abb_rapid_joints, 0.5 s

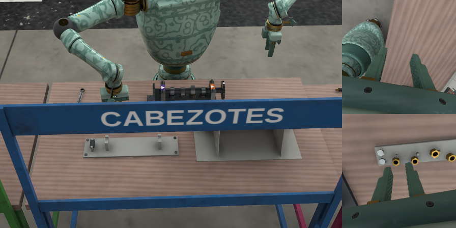R joints 76 80 -85 111 -126 93 15, 392 -416 54, -1 0 -100, -18 -98 0, 23. L joints 119 67 -109 124 -114 105 -83, 390 293 187, -1 -1 -100, 96 -28 0, 41. Torso joints 331. Base. Camera 1720 -679 1359, -66 25 -70, 35 94 1
T_ROB_R: MoveAbsJ [75.8,79.7,-84.6,111.5,-126.3,92.5,15.3], vmax, fine, tool0;
T_ROB_R: g_MoveTo 23.2;
T_ROB_L: MoveAbsJ [119.3,66.6,-108.7,124.4,-114.4,104.6,-83.3], vmax, fine, tool0;
T_ROB_L: g_MoveTo 40.8;
Set_torso [331.1];
Set_base [0.0,0.0,0.0];

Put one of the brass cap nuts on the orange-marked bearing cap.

T_ROB_R: MoveAbsJ [72.3,77.8,-84.8,110.0,-127.4,88.6,27.6], vmax, fine, tool0;
